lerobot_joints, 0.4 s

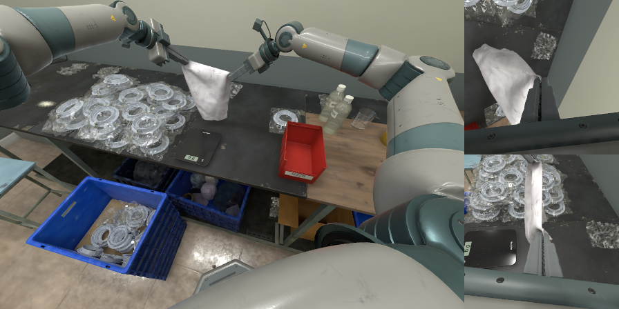R joints 92 58 -84 95 -86 48 -3, 769 -285 1185, 59 49 -65, 63 -77 -1, 2. L joints 107 3 -115 46 -41 37 98, 891 -118 1230, 45 -63 -63, 77 -9 63, 2. Torso joints 786. Camera 129 -31 1507, 60 -23 -77, -37 -93 0
{"right_j1.pos": 91.6, "right_j2.pos": 57.7, "right_j3.pos": -83.8, "right_j4.pos": 94.8, "right_j5.pos": -86.1, "right_j6.pos": 47.7, "right_j7.pos": -2.6, "right_grip.pos": 1, "left_j1.pos": 106.6, "left_j2.pos": 2.9, "left_j3.pos": -115.0, "left_j4.pos": 46.0, "left_j5.pos": -40.7, "left_j6.pos": 37.2, "left_j7.pos": 97.7, "left_grip.pos": 1, "t1.pos": 786.2}

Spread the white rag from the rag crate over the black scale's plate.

{"right_j1.pos": 97.5, "right_j2.pos": 56.2, "right_j3.pos": -87.5, "right_j4.pos": 97.0, "right_j5.pos": -100.0, "right_j6.pos": 54.1, "right_j7.pos": 20.8, "right_grip.pos": 0, "left_j1.pos": 102.8, "left_j2.pos": 0.9, "left_j3.pos": -114.8, "left_j4.pos": 40.9, "left_j5.pos": -40.1, "left_j6.pos": 33.4, "left_j7.pos": 99.2, "left_grip.pos": 0, "t1.pos": 786.8}
